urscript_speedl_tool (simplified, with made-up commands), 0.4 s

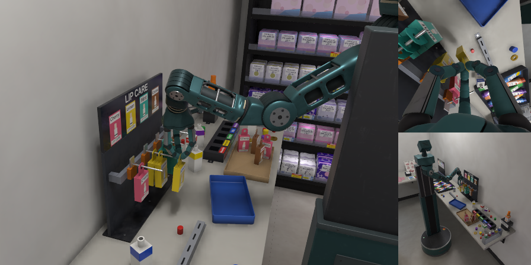R -37 463 868, 7 100 -2, 23 -3 -97, 0, tips 0 -8 151, 9 5 153, -6 4 151. Base. Camera 708, 2 41 91, 100 -5 0

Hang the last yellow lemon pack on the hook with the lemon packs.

speedl(in_tool([-0.008, -0.005, -0.002, 0.00, 0.00, 0.00]), a=5)
rq_move(255)
set_thumb([0.000, 0.000, 0.000])
set_index([0.000, 0.000, 0.000])
set_middle([0.000, 0.000, 0.000])
set_base([0.000, 0.000, 0.000])
